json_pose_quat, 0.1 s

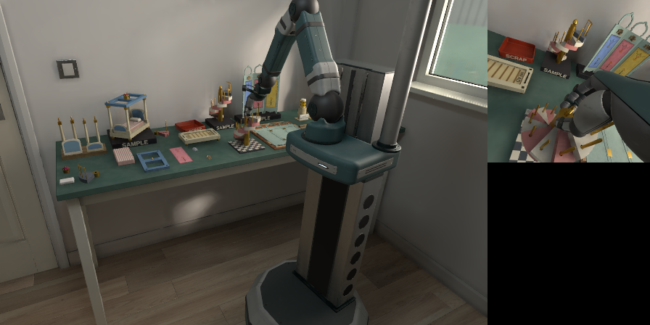R -2 -525 964, 23 -11 -97, -48 -88 -1, 16, tips 16 31 124, 22 61 125, 4 63 125. Base. Camera 907 719 1479, -52 -73 -45, -82 57 3
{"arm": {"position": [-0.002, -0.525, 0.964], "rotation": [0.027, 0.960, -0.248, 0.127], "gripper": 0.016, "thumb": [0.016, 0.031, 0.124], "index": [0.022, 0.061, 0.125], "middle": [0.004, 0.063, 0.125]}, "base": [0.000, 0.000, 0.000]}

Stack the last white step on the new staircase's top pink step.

{"arm": {"position": [-0.002, -0.525, 0.963], "rotation": [0.026, 0.960, -0.248, 0.127], "gripper": 0.004, "thumb": [0.015, 0.030, 0.124], "index": [0.022, 0.062, 0.125], "middle": [0.004, 0.064, 0.125]}}
